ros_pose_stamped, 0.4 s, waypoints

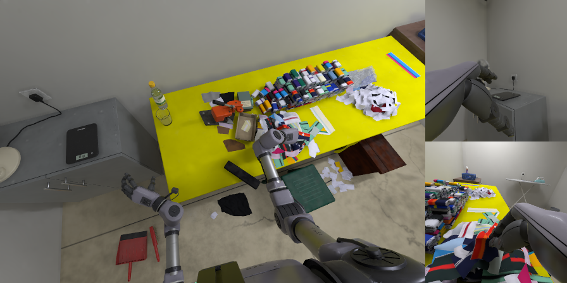R 478 -480 871, 44 -32 -84, -28 -94 21, 0, tips 14 39 125, 21 51 126, 5 47 125, -12 43 56, -28 40 51. L 378 283 932, 81 32 -49, -11 -74 -66, 96, tips 15 12 123, 26 -105 124, 5 -106 125, -16 -106 122, -40 -102 103. Base. Camera 215 -12 1619, 36 -8 -93, -21 -98 0
right_pose: {position: {x: 0.4777, y: -0.4799, z: 0.8708}, orientation: {x: 0.953, y: -0.111, z: 0.247, w: 0.139}}
right_gripper: {position: 0.0000}
right_thumb: {thumb_x: 0.0144, thumb_y: 0.0387, thumb_z: 0.1250}
right_index: {index_x: 0.0207, index_y: 0.0507, index_z: 0.1257}
right_middle: {middle_x: 0.0050, middle_y: 0.0469, middle_z: 0.1254}
right_ring: {ring_x: -0.0118, ring_y: 0.0427, ring_z: 0.0556}
right_little: {little_x: -0.0278, little_y: 0.0404, little_z: 0.0505}
left_pose: {position: {x: 0.3779, y: 0.2828, z: 0.9317}, orientation: {x: -0.839, y: 0.210, z: -0.408, w: 0.293}}
left_gripper: {position: 0.0960}
left_thumb: {thumb_x: 0.0150, thumb_y: 0.0120, thumb_z: 0.1231}
left_index: {index_x: 0.0259, index_y: -0.1054, index_z: 0.1244}
left_middle: {middle_x: 0.0050, middle_y: -0.1062, middle_z: 0.1253}
left_ring: {ring_x: -0.0161, ring_y: -0.1064, ring_z: 0.1217}
left_little: {little_x: -0.0397, little_y: -0.1020, little_z: 0.1032}
base: {forward: 0.0000, left: 0.0000, turn_left: 0.000}

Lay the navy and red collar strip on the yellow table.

right_pose: {position: {x: 0.4913, y: -0.5393, z: 0.9175}, orientation: {x: 0.951, y: -0.067, z: 0.275, w: 0.125}}
right_thumb: {thumb_x: 0.0226, thumb_y: 0.0861, thumb_z: 0.0949}
right_index: {index_x: 0.0187, index_y: 0.0239, index_z: 0.1117}
right_middle: {middle_x: 0.0050, middle_y: 0.0246, middle_z: 0.1093}
right_ring: {ring_x: -0.0117, ring_y: 0.0428, ring_z: 0.0555}
right_little: {little_x: -0.0276, little_y: 0.0405, little_z: 0.0505}
left_pose: {position: {x: 0.3782, y: 0.2822, z: 0.9325}, orientation: {x: -0.840, y: 0.212, z: -0.408, w: 0.286}}
base: {forward: 0.0003, left: 0.0001, turn_left: 0.000}
